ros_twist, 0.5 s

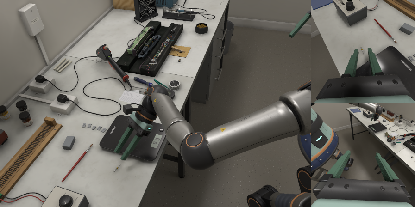R 364 -63 264, -16 84 -52, 98 18 -1, 80. L 354 652 56, -17 71 -68, 97 24 1, 29. Camera -225 730 796, 69 -26 -68, -41 -91 -7

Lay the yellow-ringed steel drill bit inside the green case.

right_twist: {linear: {x: 0.000, y: 0.000, z: 0.000}, angular: {x: 0.00, y: 0.00, z: 0.00}}
right_gripper: {position: 0.080}
left_twist: {linear: {x: -0.008, y: 0.012, z: -0.001}, angular: {x: 0.01, y: 0.03, z: 0.04}}
left_gripper: {position: 0.029}
